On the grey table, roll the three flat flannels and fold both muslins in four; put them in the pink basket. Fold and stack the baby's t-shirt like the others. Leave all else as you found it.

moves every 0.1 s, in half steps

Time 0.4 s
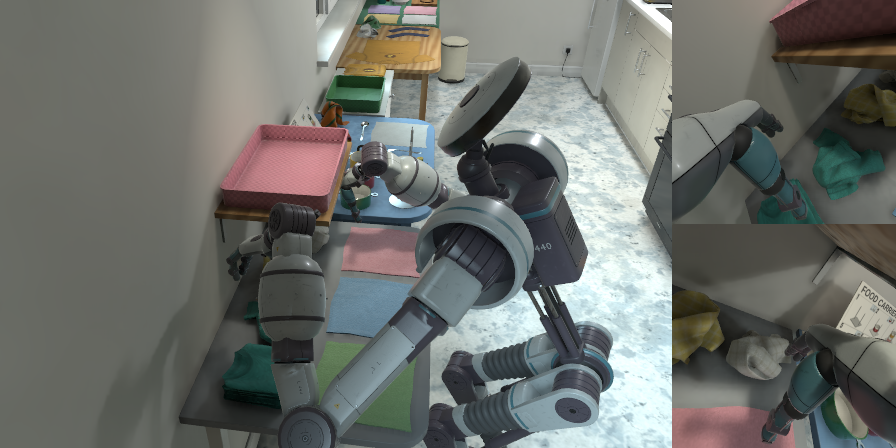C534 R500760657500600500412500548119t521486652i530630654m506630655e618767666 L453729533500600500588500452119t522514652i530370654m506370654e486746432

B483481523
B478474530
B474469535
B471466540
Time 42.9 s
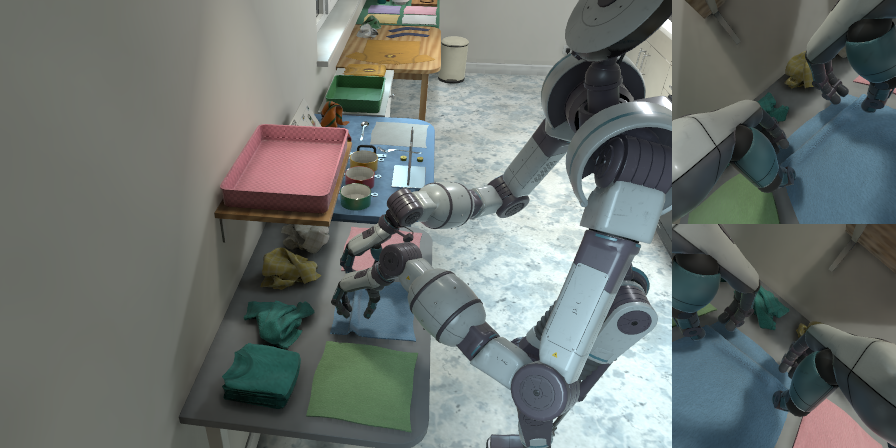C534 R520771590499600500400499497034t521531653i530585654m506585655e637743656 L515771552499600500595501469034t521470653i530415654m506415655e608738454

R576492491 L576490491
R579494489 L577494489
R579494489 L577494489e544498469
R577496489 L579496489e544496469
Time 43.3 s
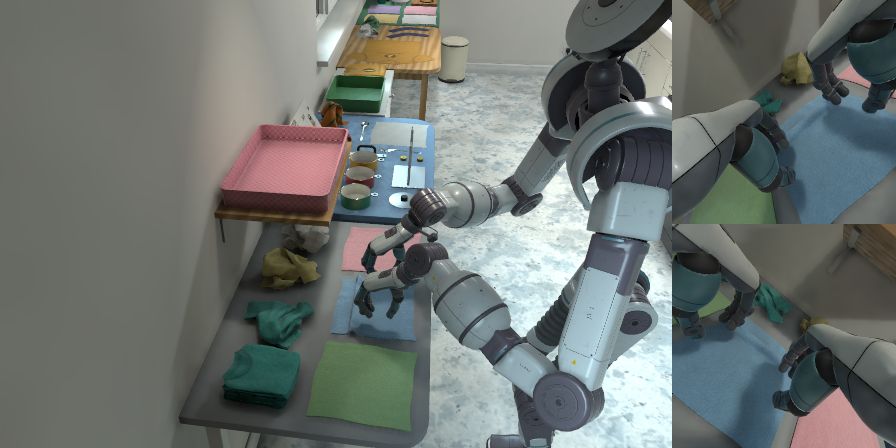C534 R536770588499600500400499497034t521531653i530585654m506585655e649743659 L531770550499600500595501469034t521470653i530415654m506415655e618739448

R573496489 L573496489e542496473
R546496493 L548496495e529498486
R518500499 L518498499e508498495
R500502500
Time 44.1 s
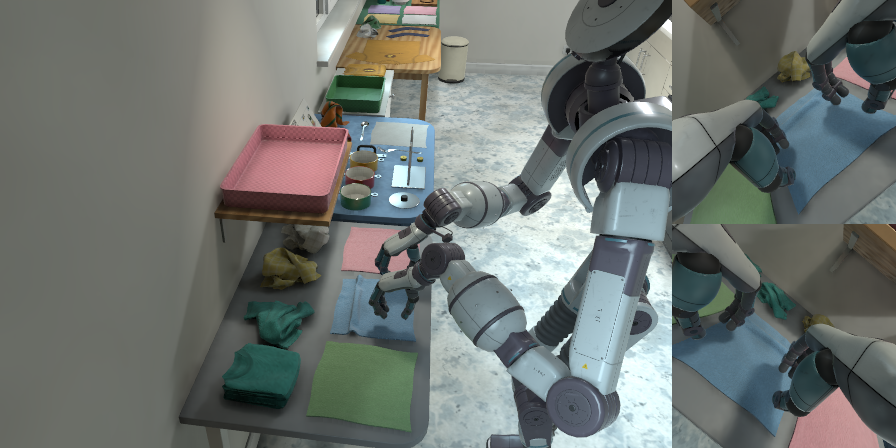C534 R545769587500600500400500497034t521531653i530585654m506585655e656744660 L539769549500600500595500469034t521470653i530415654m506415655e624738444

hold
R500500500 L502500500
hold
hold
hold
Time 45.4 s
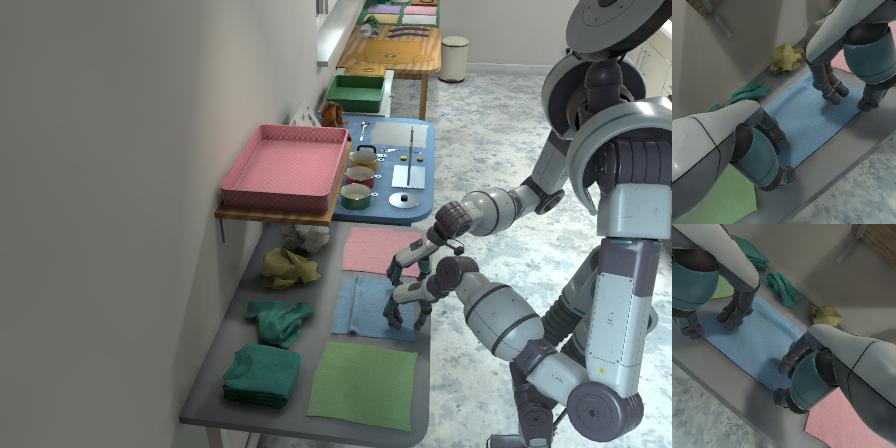C534 R553780586500600500400500497029t521534653i530583655m506583654e667743661 L548780548500600500595500469031t521468653i530416655m506416655e634738441

R502516500 L502516500
R502514500 L502514500
hold
R500504500
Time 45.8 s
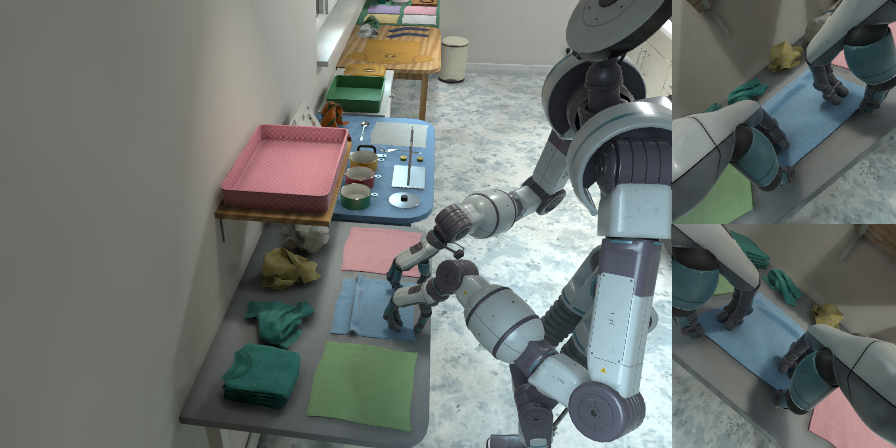C534 R553782586499600500400499497031t521532653i530584655m506584654e668743661 L549782548499600500595501469031t521468653i530416655m506416654e635739441

hold
hold
Rt500503500i500498500m500499501 Lt500499500i500501500m500502500
Rt500506500i500494500m500496501 Lt500496500i500505500m500505500
Rm500495500
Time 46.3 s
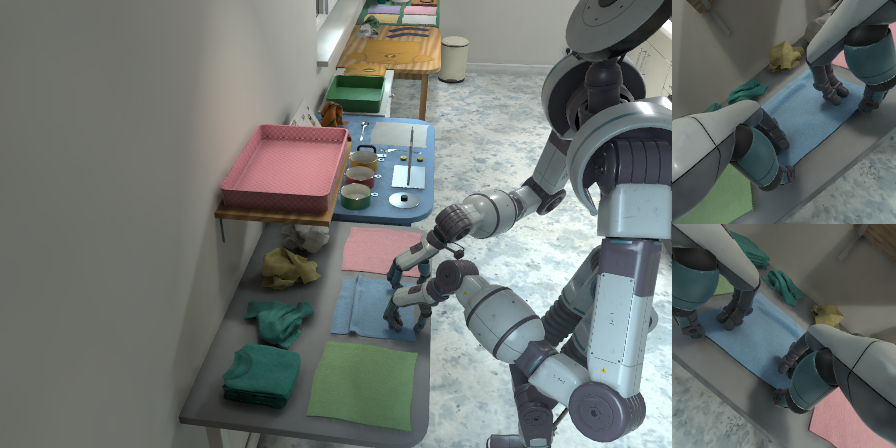C534 R553782586499600500400499497026t522535653i530582655m506582655e668743661 L549782548499600500595501469028t521466653i529418655m506419654e635739441

Rt500505500i500494500m500494500 Lt500496500i500505500m500505500
Rt500505500i500494500m500494500 Lt500496500i500505500m500505500
Rt500505500i500493500m500495500 Lt500496500i500505500m500505500
Rt500505500i500493500m500494500 Lt500496500i500505500m500505500
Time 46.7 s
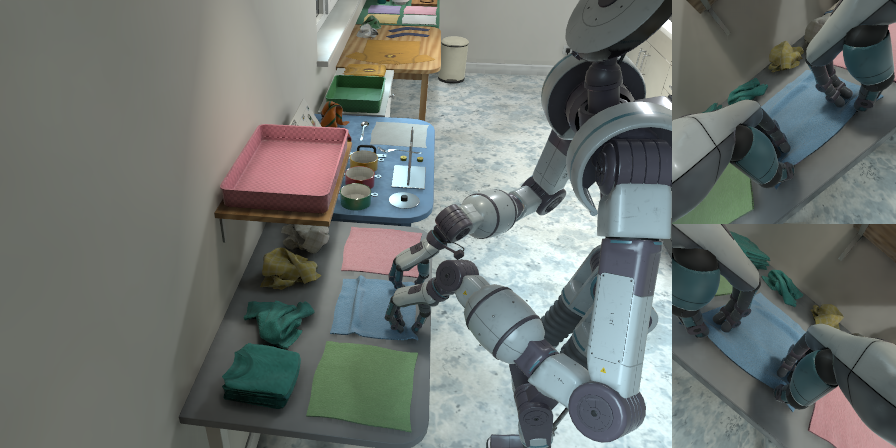C534 R553782586499600500400499497013t522541654i530574655m506575655e668743661 L549782548499600501595501469017t522461653i529424655m506425654e635739441

Rt500505500i500493500m500495500 Lt500496500i500506500m500505500
Rt500505500i500492499m500495500 Lt500496500i500506500m500505500
Rt500505500i500492499m500495500 Lt500496500i500506500m500505500
Rt499506500i500492499m500495500 Lt500496500i500506500m500505500
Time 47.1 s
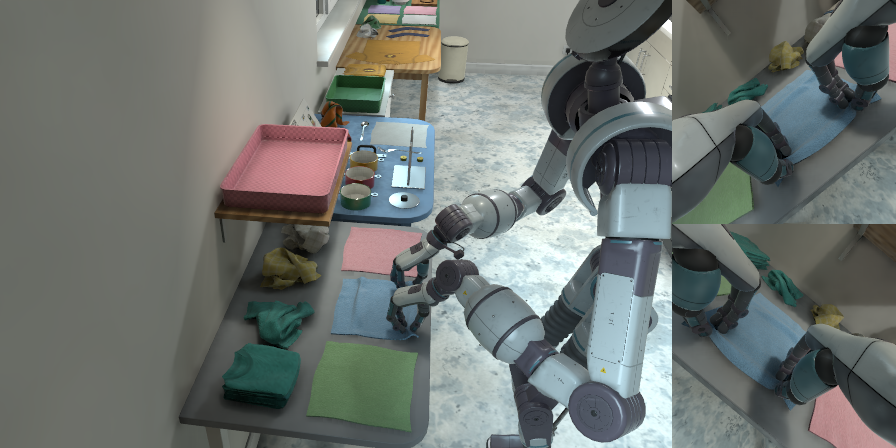C534 R553782586499600500400499497002t522546654i530568656m506568655e668743661 L549782548499600501595501469006t522457653i529430655m506431654e635739441

Rt499507499i500497499m500494500 Lt500496500i500507500m500505500
Rt500503499m500494500 Lt500495500i500507499m500505500
Rt500511497i499492497m500498498 Lt499495500i501507499m500505500
Rt502522492i499484494m500495496 Lt499494500i500504499m500505500
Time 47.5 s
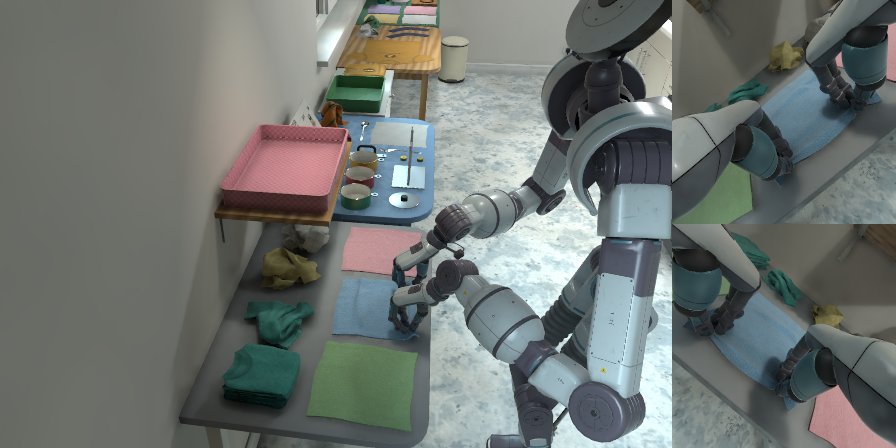C534 R553782586499600500400499497000t521546655i530567656m506564655e668743661 L549782548499600501595501469000t522454654i530435656m506435655e635739441

Rt503533487i498477491m501491495 Lt500491497i500508497m500503498
Rt504537484i498474489m501490495 Lt502478492i499515494m500508496
Ri495476489 Lt503467486i498522490m501512494
Ri494479490 Lt504465485i498524489m501513494
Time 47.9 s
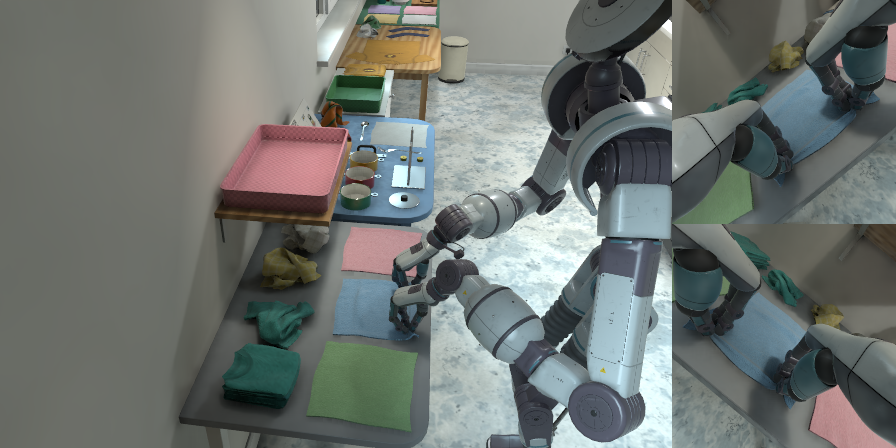C534 R554782586499600500400499497000t521549654i533563655m506564654e668743661 L549782548500600500595501469000t522453654i531438655m505437655e635739442

hold
hold
hold
hold
R492494505499500484500e462498505 L492496499497500484500
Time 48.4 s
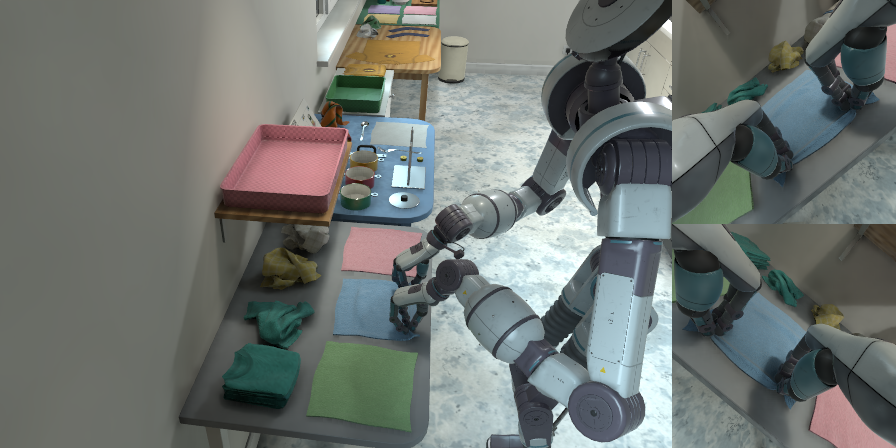C534 R554782586499600500400499497000t520549654i531563655m506564654e668743661 L549782548500600501595500469000t521453654i530438655m504438655e635739442

R484484505496500470500 L484486499494500470500
R476482506496500466500 L476484502494500466500
R478490504496500470500 L478492502496500472500
R482494503496500476500 L482494501496500476500
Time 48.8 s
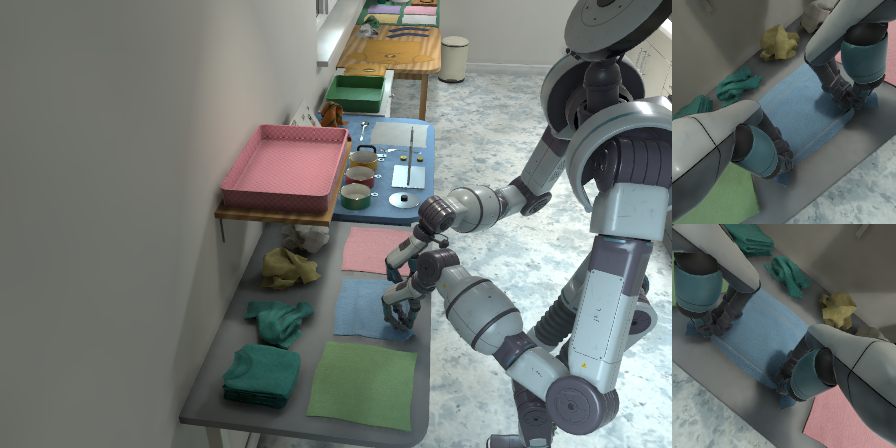C534 R551780586519598497402519496000t520549654i531563655m506564654e655744660 L546779549519598497593481469000t521453654i530439655m504439655e624740446

R484494503498500478500 L484494501496500476500
R482498503498500478500 L482498501496500478500
R478504504496500478500 L478504502496500478500
R478508506496500478500 L478508502497500480500
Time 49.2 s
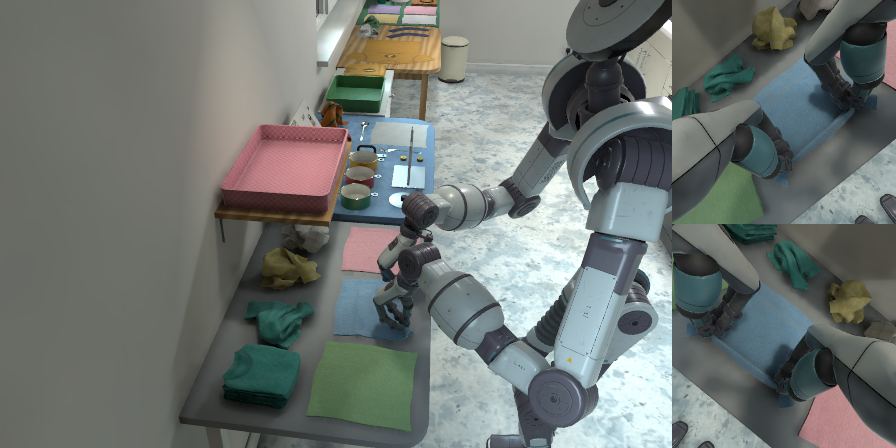C534 R548779587533594495406533496000t520549654i530563655m506564654e646744657 L543779549533594495589467470000t521453654i530439655m504439655e616740452

R482506505497500482500 L482506501497500482500e461496519
R490502503499500488500 L492504501499500488500
L496500498
hold
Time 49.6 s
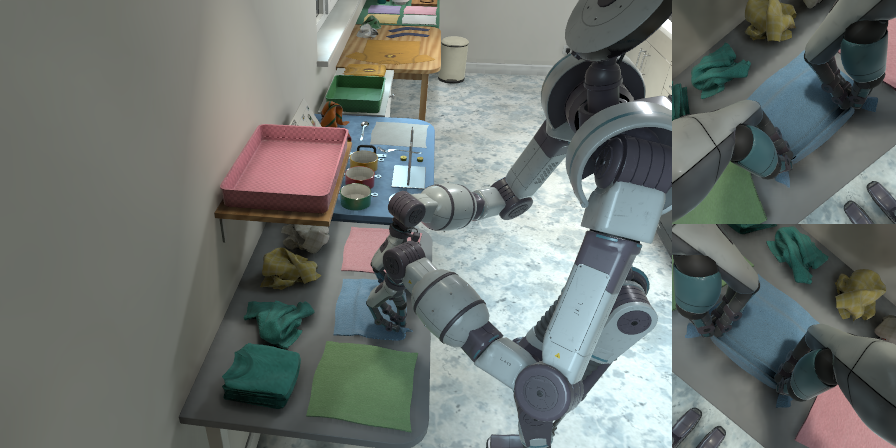C534 R546780587542591494409542496000t520549654i530563655m506564654e640744655 L541780549542591494586459470000t521453654i530439655m504439655e610740454

hold
hold
L500500500
hold
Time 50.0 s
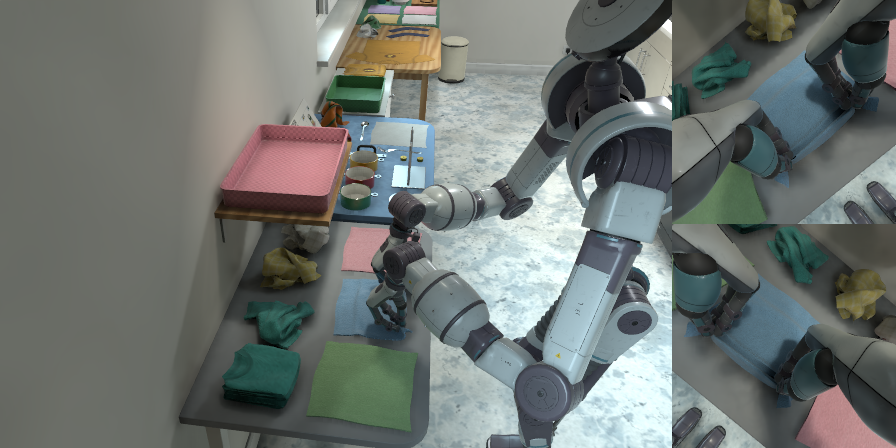C534 R546780587542591494409542496000t520549654i530563655m506564654e640744655 L541780549541591494586459470000t521453654i530439655m504439655e610740454

hold
hold
hold
hold
hold
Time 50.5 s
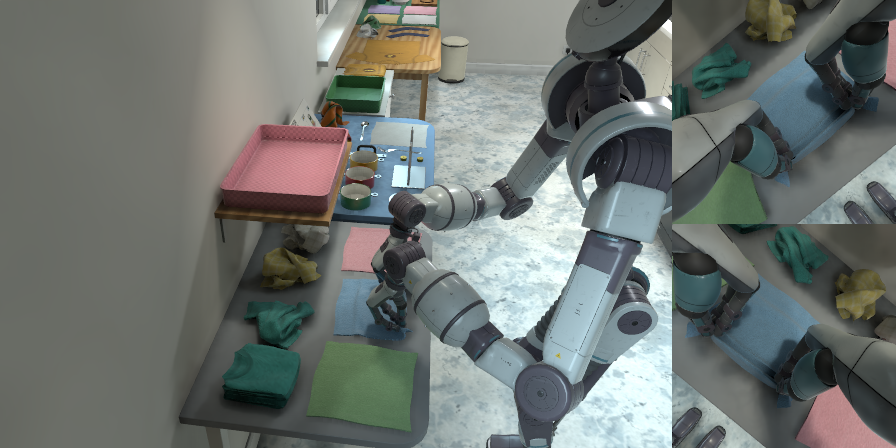C534 R546780587542591494409541496000t520549654i530563655m506564654e640744655 L541780549541591494586459470000t521453654i530439655m504439655e610740454

hold
hold
hold
hold
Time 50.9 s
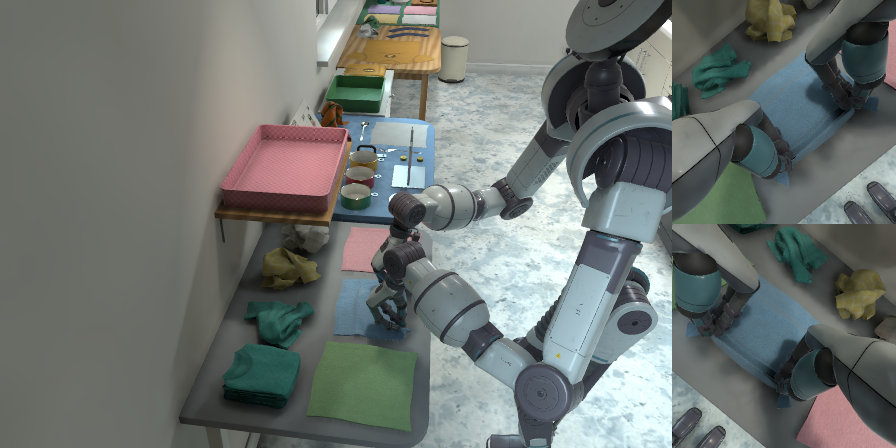C534 R546780587542591494409541496000t520549654i530563655m506564654e640744655 L541780549541591494586459470000t521453654i530439655m504439655e611740454

hold
hold
hold
hold
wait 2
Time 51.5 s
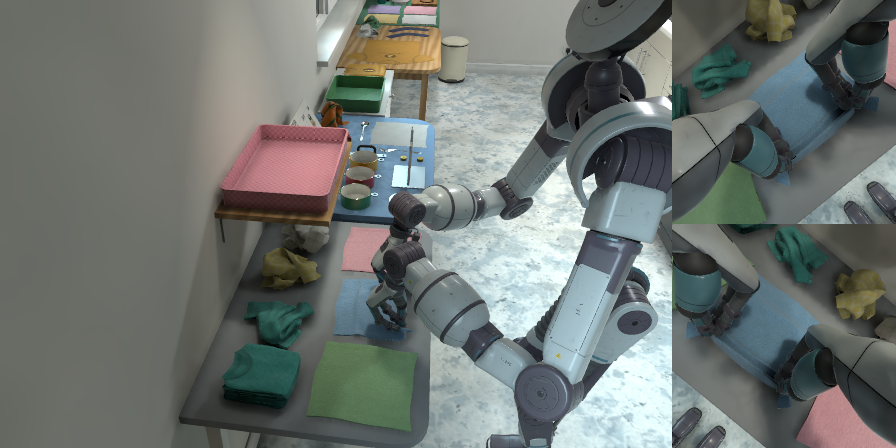C534 R546780587542591494409541496000t520549654i530563655m506564654e640744655 L541780549541591494586459470000t521453654i530439655m504439655e611740454

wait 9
R496500502500500498500 L496500500498500496500
R490500503500500494500 L492500501498500494500
R488500503499500492500 L488500501499500492500
R488500501500498494500t505534485 L488502501500500494500i498521490m502510494
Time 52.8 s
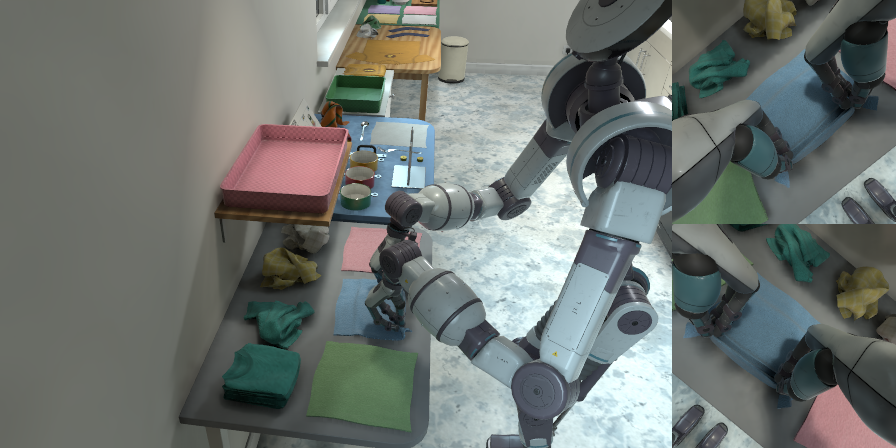C534 R545780587545589494410544496000t520549654i530563655m506564654e638744654 L540780549544589494585456471000t521453654i530439655m504439655e608740456

R492500501500498502500t504525490i498485493m501496497 L490500501500500502500t503475490i499514494m502505496
R494500500501500510500t503507497i499500498m500504500 L496500498501500510500t501492496i499499498m501495498
R498500502501500514500t502494499i500510499m500509500 L498500498501500514500t500504499i499488500m501488500
R498498500501500514500t501501500i501501500m500500501 L498500500501500514500t499498500i499497500m501498501
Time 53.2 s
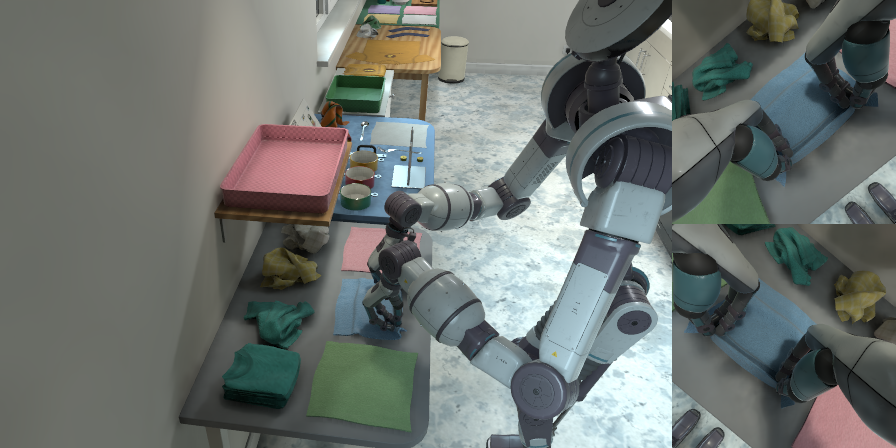C534 R543780587541591494409540495000t521549653i529568654m506568653e638744654 L539780549541591494587460471000t522451652i530433654m505432653e609739455

R494500500503500516500t501497500i501502500m500502501 L494500500503500516500t500502501i500497500m501498501
R492502501503500518500t500496500i500503500m500503501 L492500501503500518500t500504501i500496500m500497500
R492502501503500518500t500492500i500508500m500508500 L492500501503500518500t500509500i500492500m500492500
R494500502501500516500t500490500i500510500m500510500 L494500502503500516500t500511500i500490500m500490500
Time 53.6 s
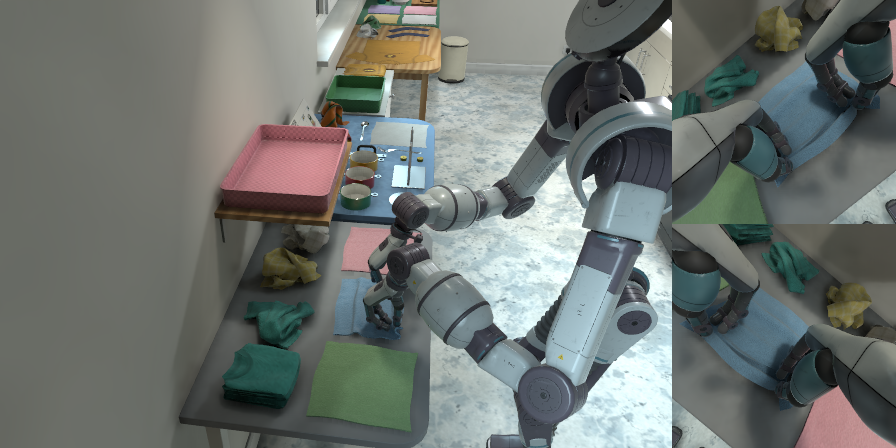C534 R541780588530595496405530496008t521543653i530572655m506573655e642744656 L537780550530595496591470470009t521456654i530427655m506427654e612739453

R496500500501500510500t500491500i500509500m500509500 L496500500501500510500t500509500i500492500m500492500
hold
hold
R500500500
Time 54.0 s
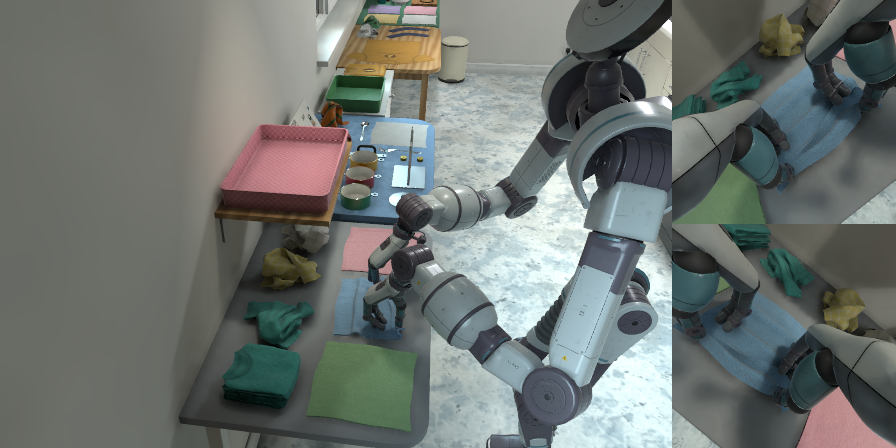C534 R541780588526597497403526496025t521535653i530581654m506581654e644744656 L536780550526597496592474470025t521465653i530419655m506419654e614740452

hold
Rm500501500
Ri500501500
R502500500501500510500 L502498500501500510500
R504498500504500522500 L504496500504500522500
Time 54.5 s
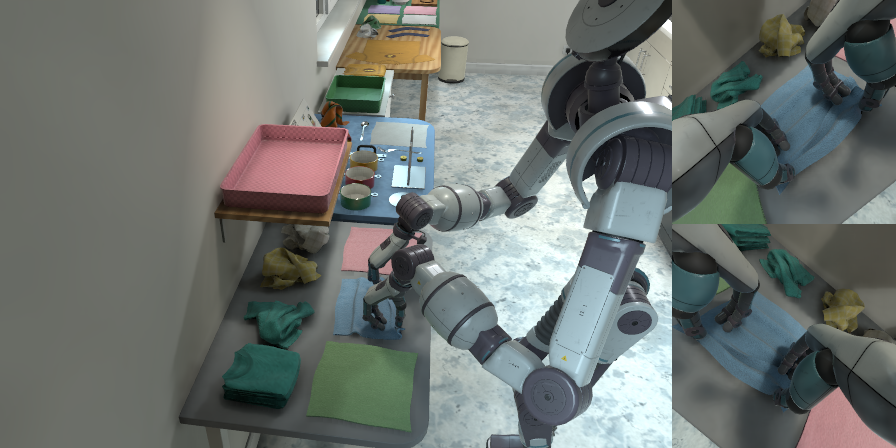C534 R540780588524597497403523496026t521535653i530581654m506581654e645744657 L536780550524597496592476470026t521465653i530419655m506419655e614739451

R510494499504500532500 L510494499504502532500
R510490499504500534500 L510492499504500534500
R510494499504500534500e555496516 L510494499504500534500
R506496498506500534500 L506496500504500534500
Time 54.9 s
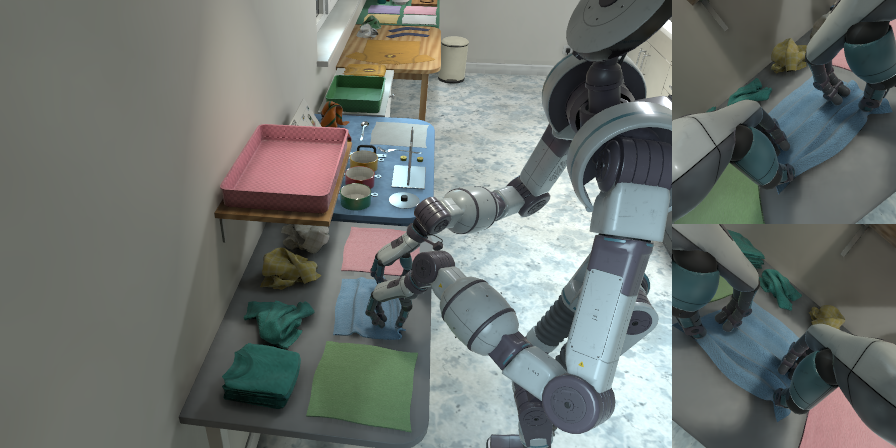C534 R541779588502600499400502497026t521535653i530582654m506582654e656744660 L537778550502600499595498469026t521465653i530419655m506419655e624740446

R506496500506500534500 L506498500504502534500
R508496499504500534500 L508496499506500534500
R508502499504500530500 L508502499504500530500
R506510500504500522500 L506510500504500522500
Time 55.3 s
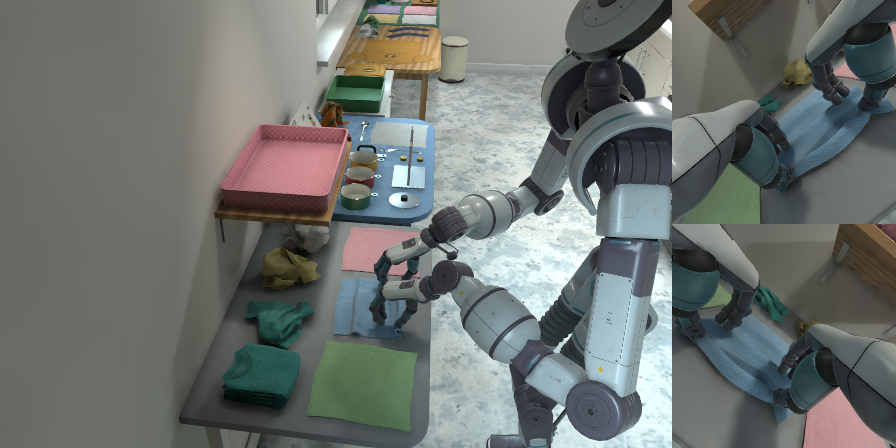C534 R542778588480598503402480496026t521535653i530582654m506582654e668744660 L537778550480598503593520470026t521465654i530419655m506419655e636740443

R502516500503500516500 L502514500501500518500
R500518500501500514500 L502518498503500516500
R508514497501500512500 L508514497
R518506497 L518510497500500504500
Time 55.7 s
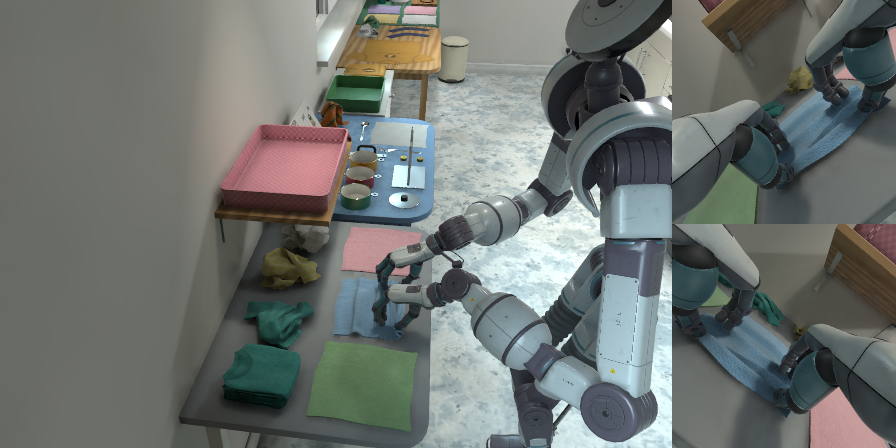C534 R542780588470595504405470496026t521535653i530582654m506582654e674744659 L537779550470595504591530470024t521463653i530419655m506419655e642740443

R524502496 L522508496
R524502498 L526506496t500504500e519494491
R526502498 L524502496e517494489
R526500496t500498501 L526502496t500505501e517494491
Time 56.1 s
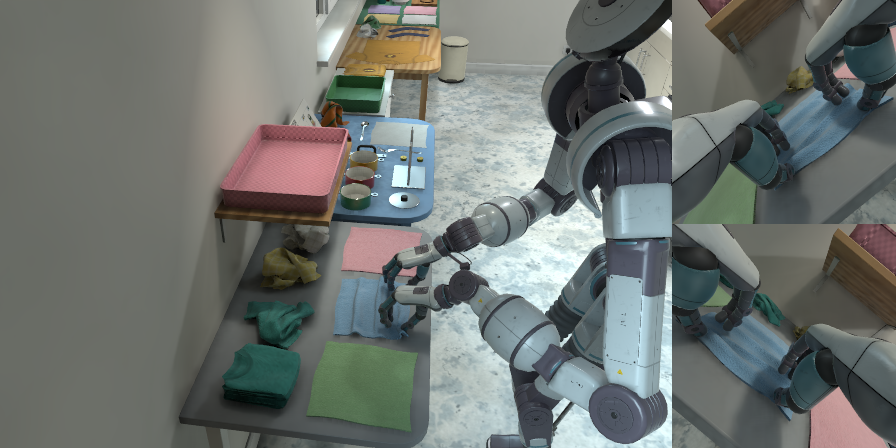C534 R547780587469595504405469496025t521536653i530582654m506582654e679743659 L542780549469595504590531470024t521464653i530419655m506419655e646739441

R526502496 L526504496
R524500496t500497501 L526502496t501504501
R524502496 L526504496
R524502496t500497500e517494507 L526504496
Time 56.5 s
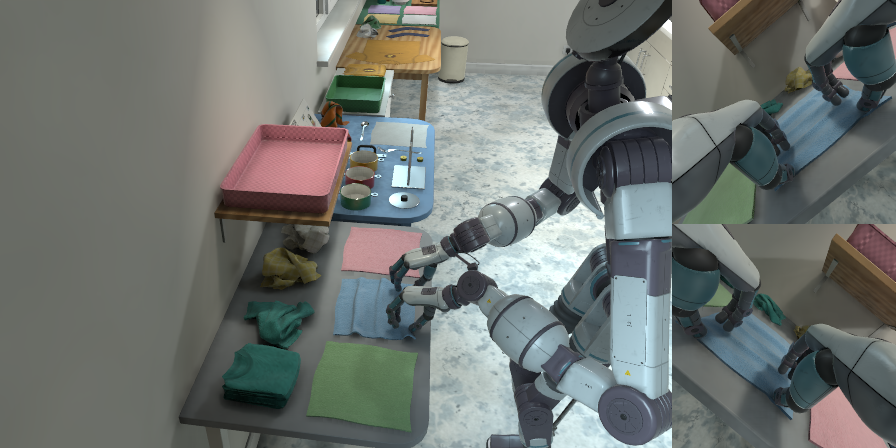C534 R552780586469595504405469496025t521536653i530582654m506582654e684742659 L547780548469595504590530470025t521464653i530419655m506419655e650738440

R518502499e511494507 L518502497
Rt500496500e504498504 Lt501505501
hold
Rt500497501 Lt500504501
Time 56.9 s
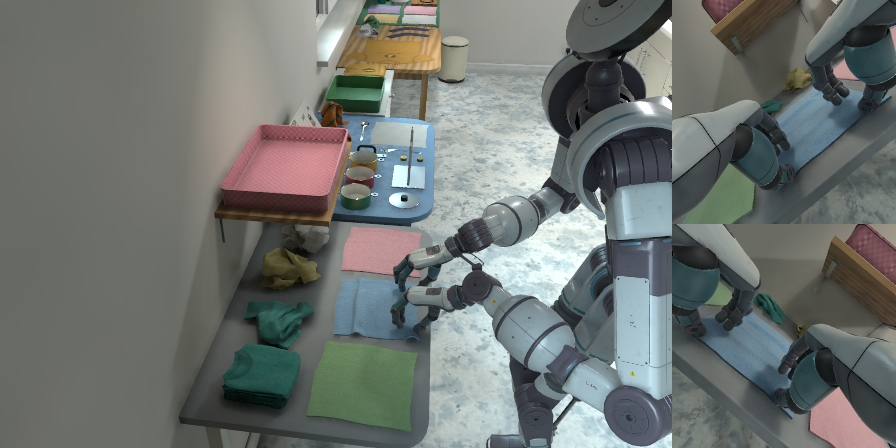C534 R555781586469595504405469496026t521535653i530582654m506582654e685742660 L550780548469595504590530470026t522465653i530419655m506419655e652738439

Rt500495501i500501500m500502500 Lt500505501i500499500m500499500
R498492500499500488500t500494501i500502500 L498494500499500490500t500506501i500497500m500497500
R496478500496500474500 L496480500496500474500t500507501
R496474498496500468500t500495500 L496476500496500468500
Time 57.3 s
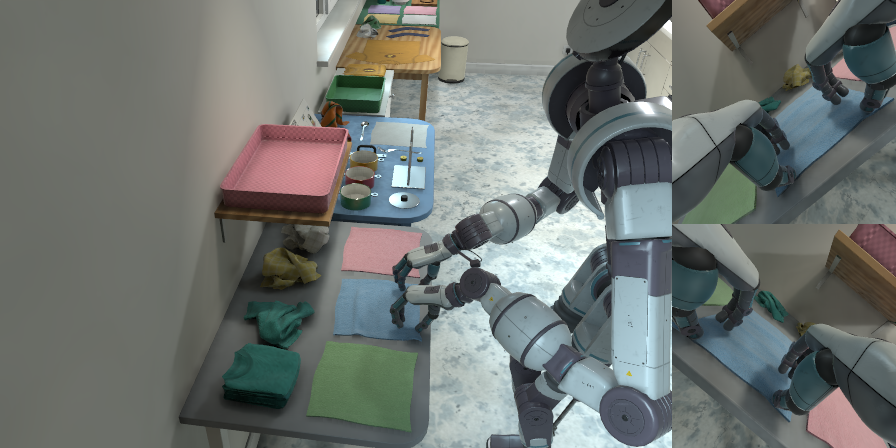C534 R555779586477597503403477496033t521530654i530583654m506583654e681742660 L550779548476597503592523470033t522470654i530417655m506417655e648738439

R502484498496498470500t500501500 L502484502496500470500t500499500
R510492497496498472500 L510494499496500472500t500496499e454500505
R512492499496500474500t500503500 L512492499496500474500
R508494499497502482500 L508492499497500482500
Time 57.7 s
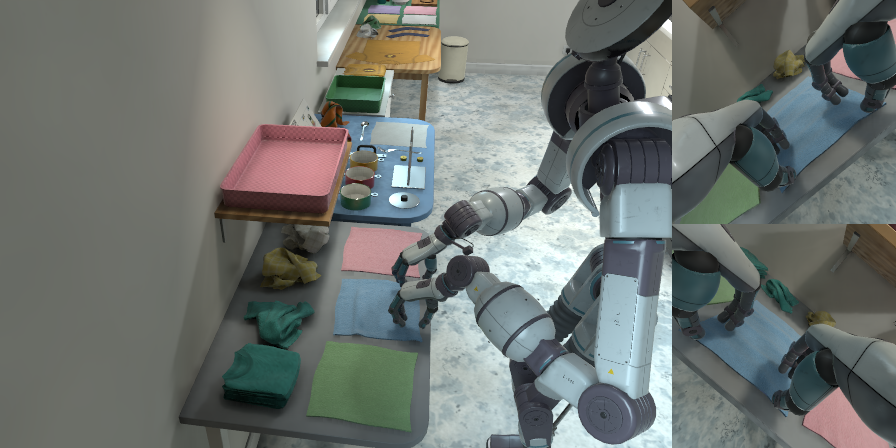C534 R557776586496600501400496496032t521531654i530584654m506584654e672743661 L552776548495600500595504469032t522468653i530416655m506416655e638738440

L504498500499500490500
hold
hold
hold
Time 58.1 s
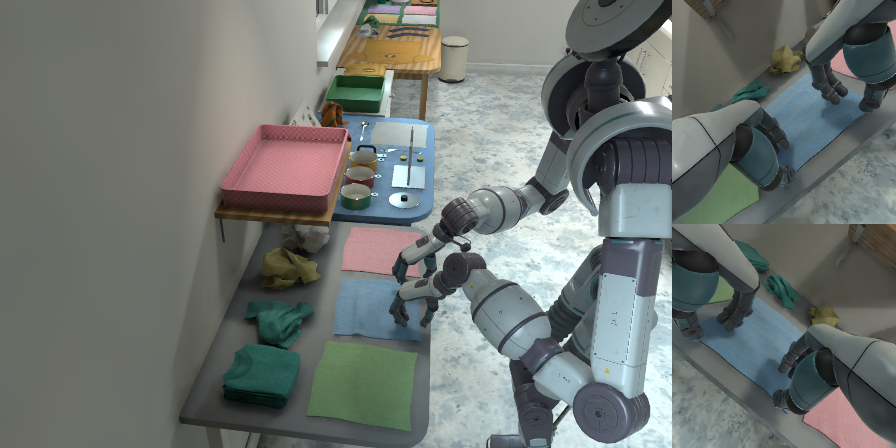C534 R557776585499600500400499497031t521532654i530584654m506584654e670743661 L553776548500600500595500469031t522468653i530416655m506416655e637738441

hold
hold
R498502500 L496502500
hold
hold
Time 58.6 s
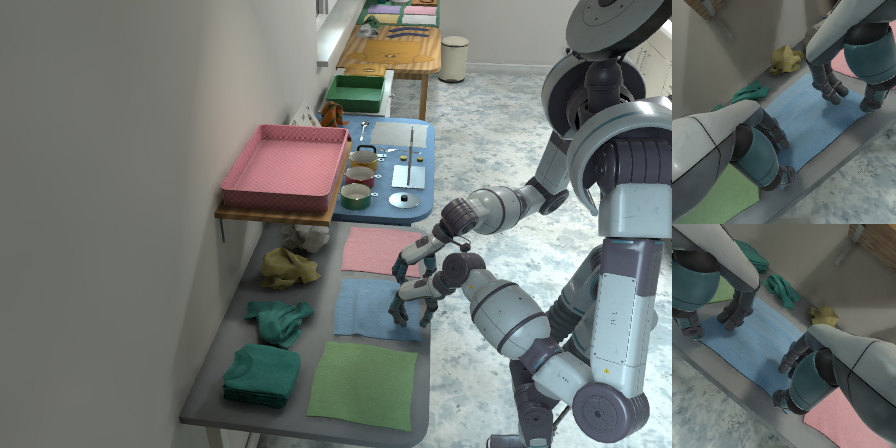C534 R557776585499600500400499497031t521532654i530584654m506584654e670743661 L552776548500600500595500469031t522468653i530416655m506416655e637738441

hold
R502514506 L501514492
R505528512 L503528486
R505530510 L503528486
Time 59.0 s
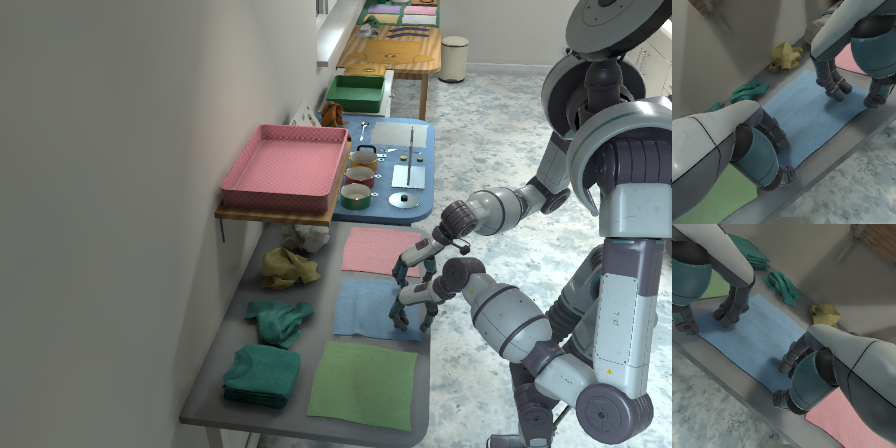C534 R558780587500600500400500497031t521532654i530584654m506584654e672743661 L553780546500600500595500469031t522468653i530416655m506416655e638738440

R502518504 L502518494
R500512500 L500512500
R502512500 L500512500
R502508500 L500508500
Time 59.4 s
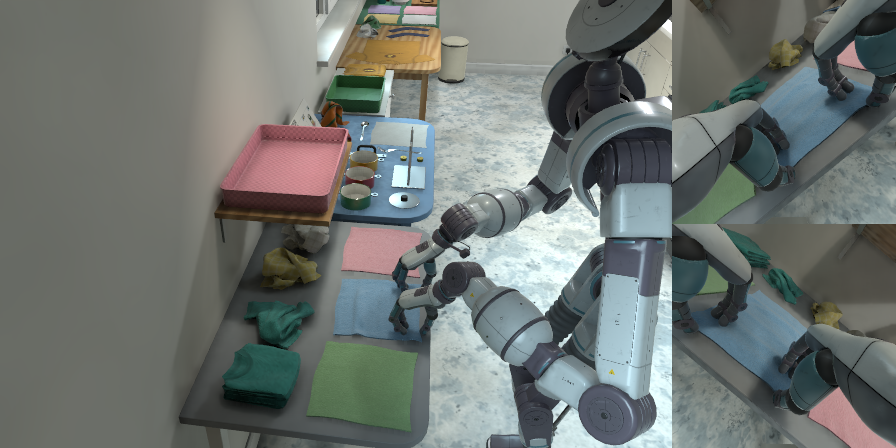C534 R558782587499600500400499497031t521532654i530584654m506584654e673743661 L552782546500600500595500469031t522468653i530417654m506416654e639737439

hold
hold
Rt500504499i500497500m500497500 Lt500497500i500503500m500503500
Rt500506499i500496500m500495500 Lt500496500i500504500m500505500
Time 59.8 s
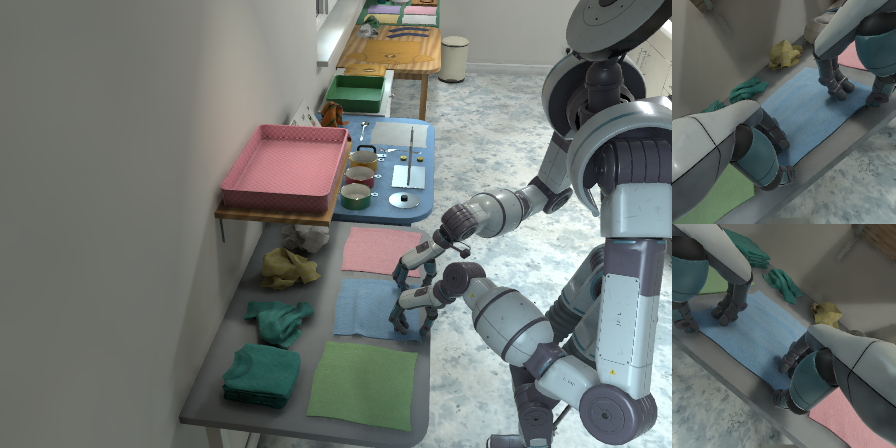C534 R558782587499600500400499497028t521534653i530583654m506582654e673742661 L552782546499600500595501469028t522466653i530417655m506418654e639737439

Rt500505500i500496500 Lt500496500i500505500
Ri500496500m500495500 Lt499496500i500505500m500505500
Rt500503500i500496500m500495500 Lt499496500i500505500m500505500
Rt500504500i500495500m500495500 Lt500496500i500505500m500505500
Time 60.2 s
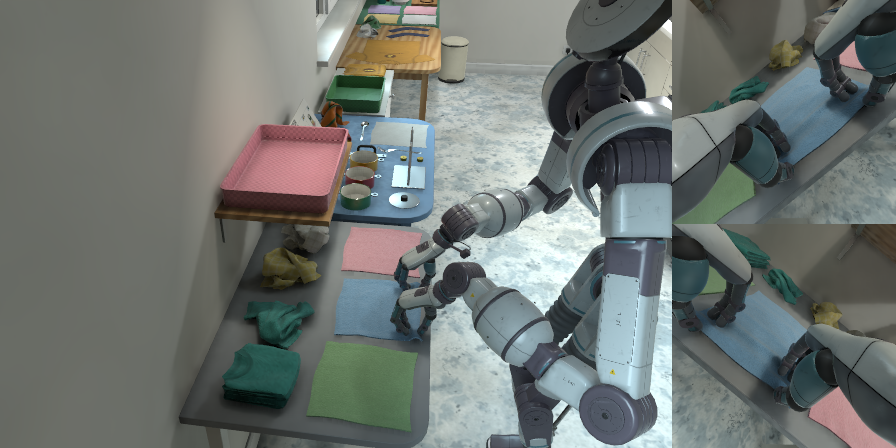C534 R558782587499600500400499497018t521539653i530578655m506576654e673742661 L552782546499600500595501469017t521461653i530423655m506424654e639737439

Rt500504500i500495500m500495500 Lt500496500i500505500m500505500
Rt500504500i500495500m500495500 Lt500496500i500506500m500505500
R500504500t500504500i500495500m500495500 Lt500496500i500506500m500505500
Rt500504500i500495500m500495500 Lt500496500i500506500m500505500
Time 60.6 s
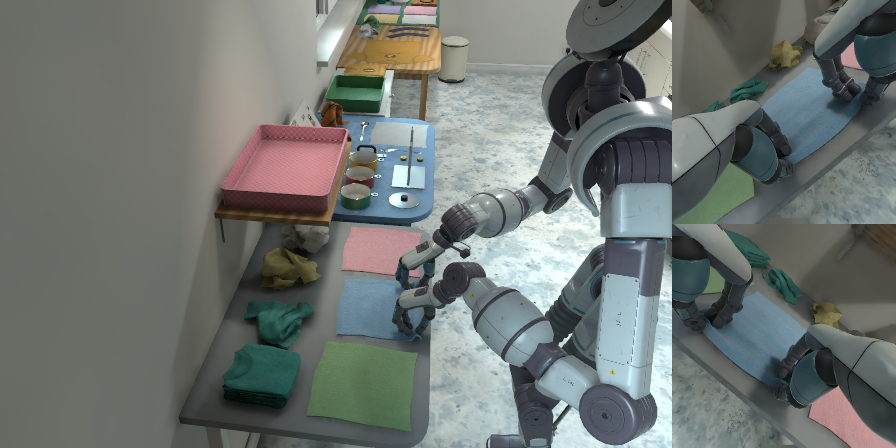C534 R558782587499600500400499497007t522544653i530573655m506570655e673742661 L552782546499600500595501469007t522457653i530429655m506430654e639737439

Rt500504500i500494500m500495500 Lt500495500i500507500m500505500
Rt500505500i500494500m500495500 Lt500495500i500507499m500505500
Rt500505500i500494500m500495500 Lt500495500i500508499m500505500
Rt500506500m500494500 Lt500494499i500504499m500506499
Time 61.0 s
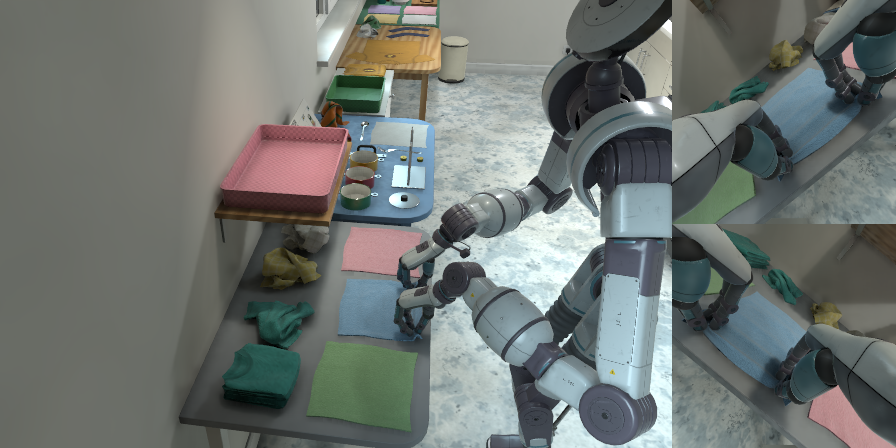C534 R558782587499600500400499497001t522546654i530568656m506565655e673743661 L552782546499600500595501469000t521454654i530434656m506435655e639737439

Rt500503499i500496499m500498499 Lt500496499i500504499m500502499
Rt501517495i499487496m500494497 Lt501483495i499511496m500506497
Rt502529489i499479492m501490495 Lt503471490i499517493m501509496
Rt504537485i498474489m501488494 Lt504463484i499522489m501512494
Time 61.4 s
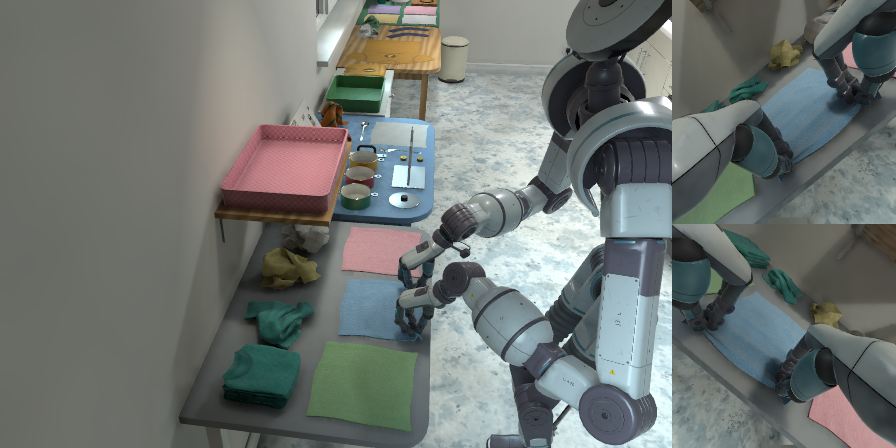C534 R558782587499600500400499497000t523547654i532566656m506562654e673743661 L552782546499600500595501469000t521454654i530439654m506437655e639737439

Li498522490
Rm501490495
Rt502535484
Rt502536484i496475489
hold
R498500500500500496500e486498507 L498502498500500496500
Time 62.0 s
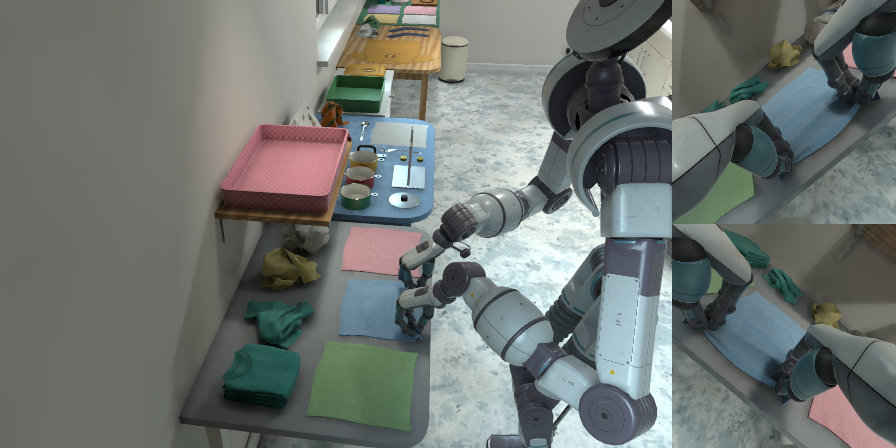C534 R558782587499600500400499497000t523548654i531566656m505561654e673743661 L552782546500600500595501469000t521453654i531438655m506437654e639737439

R496492502499500490500m501490495e474500508 L496492498497500490500
R494484504499500486500 L494484498497500486500
R492476505499500484500i497474488 L494478498497500486500
R490478505499500480500 L490478499497500482500
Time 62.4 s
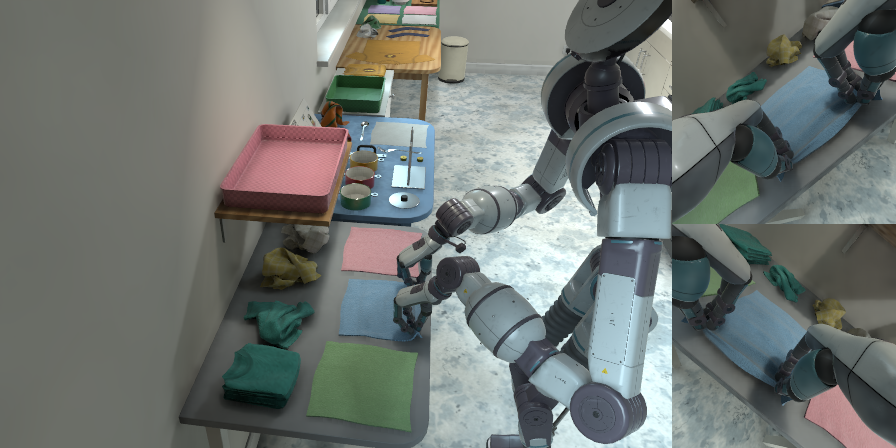C534 R557779587507600499400507497000t522548654i531566656m504560654e667743662 L552779545507600499595493469000t521453654i531438655m506437654e635738440

R486482505496500476500 L486482499496500476500
R480486505496500472500 L478486502496500470500
R474486506496500470500 L474488502496500468500
R472488504496500468500 L472490502496500468500
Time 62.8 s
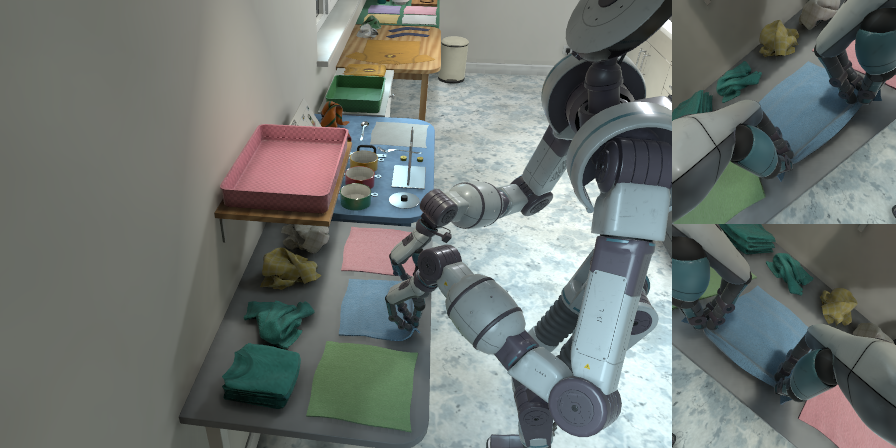C534 R555776588524597496403524496000t523548654i532566656m504559653e656744660 L549776546525597496592475470000t521453654i531438655m506438654e624739446

R470494506496500468500 L472494502496500470500
R470498506496500468500 L470498502496500470500
R468502506496500470500 L468502504496500470500
R468504506496500472500 L470506504496500470500
